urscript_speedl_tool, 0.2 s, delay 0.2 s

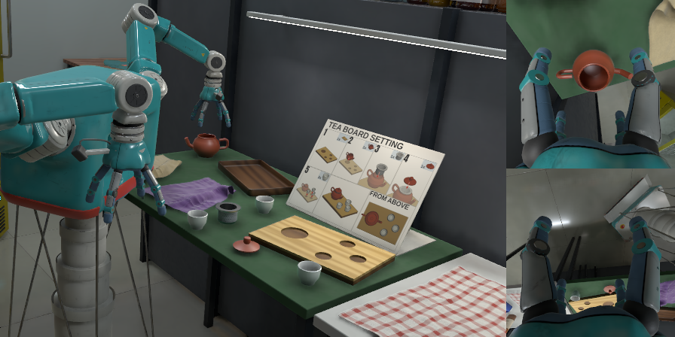R -205 421 1050, 0 100 0, 23 0 97, 126, tips 0 -73 123, 72 0 123, 0 72 123, -72 0 123. L -111 495 2094, 0 100 -1, -43 -1 -90, 126, tips 0 73 123, 73 0 123, 0 -73 123, -73 0 123. Base. Camera 628, 3 30 95, 100 -9 0

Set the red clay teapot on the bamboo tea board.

speedl(in_tool([0.000, 0.000, 0.000, 0.00, 0.00, 0.00]), a=5) # right
rq_move(0) # right
set_thumb([0.000, 0.000, 0.000]) # right
set_index([0.000, 0.000, 0.000]) # right
set_middle([0.000, 0.000, 0.000]) # right
set_ring([0.000, 0.000, 0.000]) # right
speedl(in_tool([-0.026, -0.008, 0.151, 0.00, 0.00, -0.07]), a=5) # left
rq_move(19) # left
set_thumb([0.000, -0.015, 0.001]) # left
set_index([-0.016, 0.000, 0.002]) # left
set_middle([0.000, 0.016, 0.002]) # left
set_ring([0.016, 0.000, 0.002]) # left
set_base([0.000, 0.000, 0.00])
